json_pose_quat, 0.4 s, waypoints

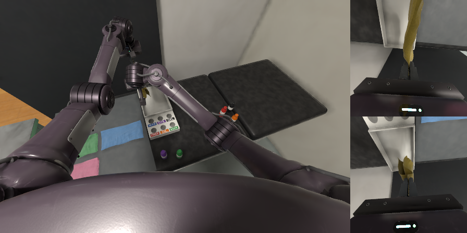R 586 179 277, 58 20 -79, -33 94 -1, 2. L 766 247 279, 23 8 -97, -34 94 0, 3. Base. Camera 126 3 736, 52 0 -85, 1 -100 0
{"right": {"position": [0.586, 0.179, 0.277], "rotation": [0.319, -0.161, 0.933, 0.052], "gripper": 0.002}, "left": {"position": [0.766, 0.247, 0.279], "rotation": [0.121, -0.172, 0.977, 0.021], "gripper": 0.003}, "base": [0.000, 0.000, 0.000]}

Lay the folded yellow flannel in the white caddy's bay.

{"right": {"position": [0.590, 0.177, 0.277], "rotation": [0.319, -0.160, 0.933, 0.052], "gripper": 0.001}, "left": {"position": [0.772, 0.244, 0.279], "rotation": [0.127, -0.173, 0.977, 0.021], "gripper": 0.006}}
